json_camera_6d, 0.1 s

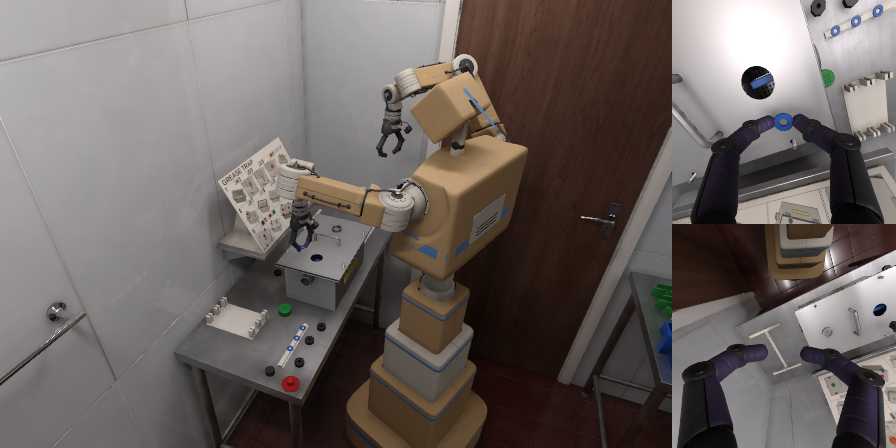R 202 -258 1611, 0 83 55, -76 36 -54, 33, tips 0 -25 130, 0 24 130. L -123 80 1567, 1 84 55, -68 41 -62, 19, tips 0 17 146, 0 -18 147. Base. Camera 1173, 0 -84 -55
{"right": {"position": [0.202, -0.258, 1.611], "rotation": [0.648, 0.421, -0.634, -0.761, 0.356, -0.542], "gripper": 0.033, "thumb": [0.000, -0.025, 0.130], "index": [0.000, 0.024, 0.130]}, "left": {"position": [-0.123, 0.080, 1.567], "rotation": [0.737, 0.365, -0.570, -0.676, 0.405, -0.615], "gripper": 0.019, "thumb": [0.000, 0.017, 0.146], "index": [0.000, -0.018, 0.147]}, "base": [0.000, 0.000, 0.000]}

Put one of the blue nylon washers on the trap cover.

{"right": {"position": [0.202, -0.258, 1.612], "rotation": [0.648, 0.420, -0.635, -0.761, 0.356, -0.542], "gripper": 0.032, "thumb": [0.000, -0.025, 0.130], "index": [0.000, 0.024, 0.130]}, "left": {"position": [-0.156, 0.064, 1.579], "rotation": [0.838, 0.297, -0.457, -0.545, 0.457, -0.703], "gripper": 0.004, "thumb": [0.000, 0.014, 0.145], "index": [0.000, -0.012, 0.145]}, "base": [0.000, 0.000, 0.000]}
